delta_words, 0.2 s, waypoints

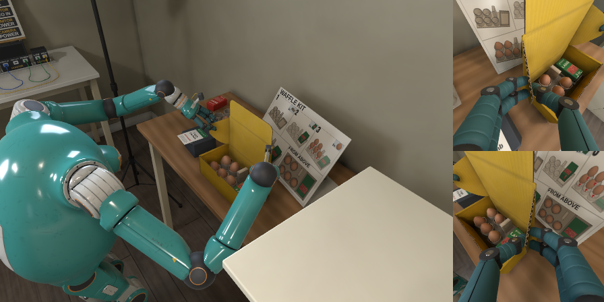R 127 734 813, 13 62 77, 99 0 -17, 0, tips 0 -8 145, 12 9 146, -12 6 145. L -55 731 1072, 76 63 -12, -15 0 -99, 0, tips 0 9 145, 12 -8 146, -12 -5 145. Base. Camera 916, 0 62 78, 100 0 0

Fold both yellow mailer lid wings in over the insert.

R left 20 down 2 away 10 tipaway 2 cw 5t500512494i500488496m500496499 L right 4 down 2 near 25 ccw 5 tipright 2t500490495i500513495m500503499 B500500500
